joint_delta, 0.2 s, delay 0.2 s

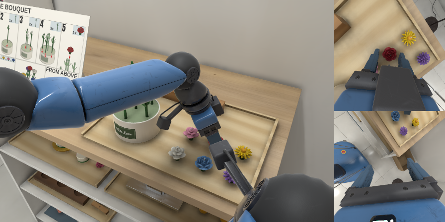R joints 8 -32 136 15 -79 104, 332 -196 984, 44 19 -88, 84 -42 34, 94. L joints -24 22 64 10 -65 -27, 583 -53 885, 27 -30 -92, -75 -66 0, 55. Torso joints 804. Base. Camera 90 -211 1375, 67 40 -62, 51 -86 -1

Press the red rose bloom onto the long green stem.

R501503498500498500500 L496521440503538496446 B500500500
